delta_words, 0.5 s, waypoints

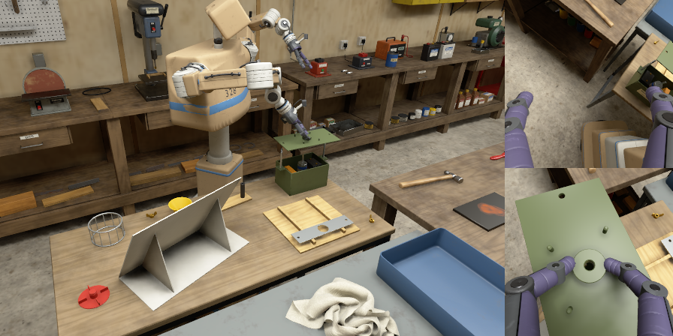R 238 665 1462, 64 77 1, 1 0 -100, 31, tips 0 -23 145, 0 24 146. L 282 490 1923, 53 73 -43, -39 -24 -89, 126, tips 0 75 146, 0 -74 147. Base. Camera 924, 1 49 87, 100 -1 0

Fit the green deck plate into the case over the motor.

R left 6 down 21 away 24 tipnear 1 ccw 4 tipright 1 close 15t500521492i500469487 L near 1 B500500500
